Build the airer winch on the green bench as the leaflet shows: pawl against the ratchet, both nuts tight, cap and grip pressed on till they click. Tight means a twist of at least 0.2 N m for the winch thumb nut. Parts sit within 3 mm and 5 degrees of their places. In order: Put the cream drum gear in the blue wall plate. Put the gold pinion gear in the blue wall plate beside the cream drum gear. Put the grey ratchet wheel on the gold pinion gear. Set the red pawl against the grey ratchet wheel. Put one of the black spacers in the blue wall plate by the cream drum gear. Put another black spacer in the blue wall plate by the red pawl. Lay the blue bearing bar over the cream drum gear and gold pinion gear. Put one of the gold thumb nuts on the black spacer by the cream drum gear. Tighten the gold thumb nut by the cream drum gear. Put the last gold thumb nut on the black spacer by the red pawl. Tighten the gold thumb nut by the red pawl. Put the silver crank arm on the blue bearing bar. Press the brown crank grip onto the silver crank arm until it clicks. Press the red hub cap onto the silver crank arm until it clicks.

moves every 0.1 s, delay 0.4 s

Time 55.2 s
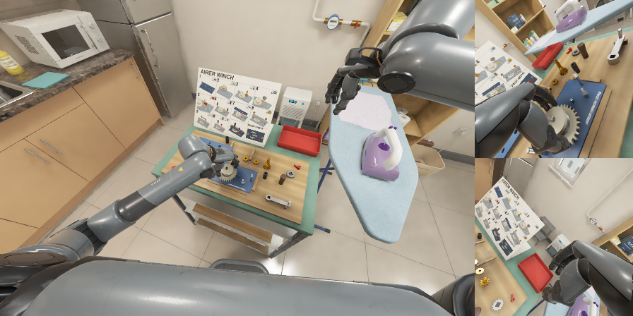C553 R568565351500600501508499600035t517520624i526571625m506571625r487540567e623529255 L486641345499600501423500436062t517493624i527414625m506414625r487459564e404606269

Rt500498501i500503501m500501500 L500495500
R499502500m500504501 L500488500
R494509500 L498480500
R487519501 L494474499
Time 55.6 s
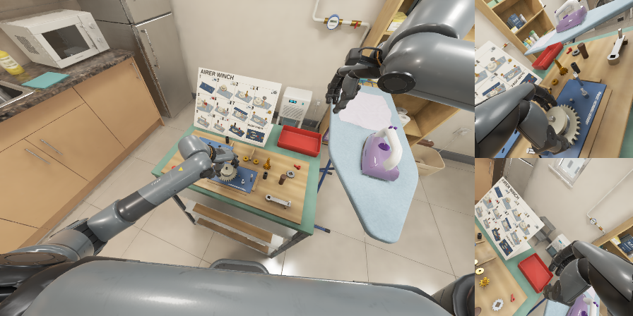C552 R568565351500600501508499600024t517526623i525566624m506568624r487541566e623529255 L486641345499600501423500436062t517493624i527414625m506414625r487460566e404606269

R481530502 L482470500
R476537503 L470469499
R471544503 L457470498
R467550503 L449471498499499500500
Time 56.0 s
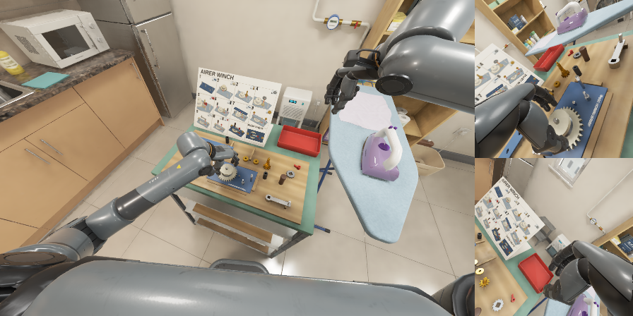C552 R567566351500600501508499600027t517525624i526569625m506569624r487540566e622529255 L486636345499600501423500436062t517493624i527414625m506414625r487460567e403605270

R466553503 L445473498e475480478
R466554503 L444473498e478481476
R468553503500499501500 L444474498e481482477
R469552503 L444474498499499501500e484484480
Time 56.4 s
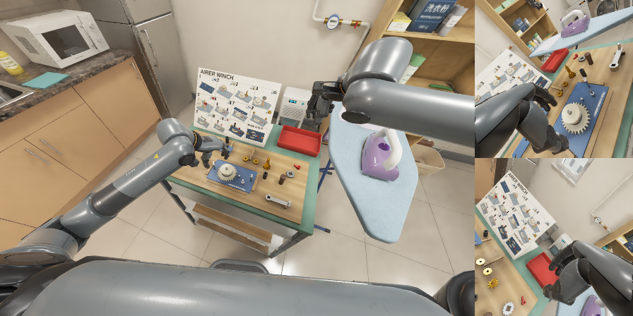C553 R557582352500600500508500600028t517525624i526569625m506569625r487540566e621536264 L474623344500600501423501436062t517493624i527414625m506414625r487460567e395599267

R473548502 L445474498e487487482
R479542502 L447476498
R486534501 L452478498499499501500
R491527500 L459481498
